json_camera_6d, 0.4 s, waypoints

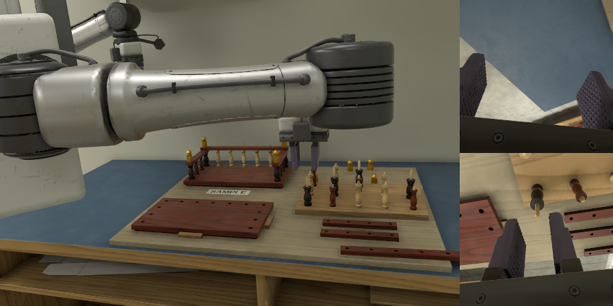R 158 19 857, 8 96 26, 95 0 -31, 28. L -277 -207 1171, 8 96 26, 46 20 -86, 94. Base. Camera 379, -8 -96 -26
{"right": {"position": [0.158, 0.019, 0.857], "rotation": [0.297, -0.274, 0.915, 0.952, 0.004, -0.307], "gripper": 0.028}, "left": {"position": [-0.277, -0.207, 1.171], "rotation": [0.883, -0.193, 0.429, 0.463, 0.197, -0.864], "gripper": 0.094}, "base": [0.000, 0.000, 0.000]}

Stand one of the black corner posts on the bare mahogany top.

{"right": {"position": [0.165, 0.087, 0.879], "rotation": [0.296, -0.278, 0.914, 0.951, 0.003, -0.308], "gripper": 0.028}, "left": {"position": [-0.277, -0.207, 1.171], "rotation": [0.883, -0.193, 0.429, 0.463, 0.196, -0.864], "gripper": 0.094}, "base": [0.000, 0.000, -0.001]}
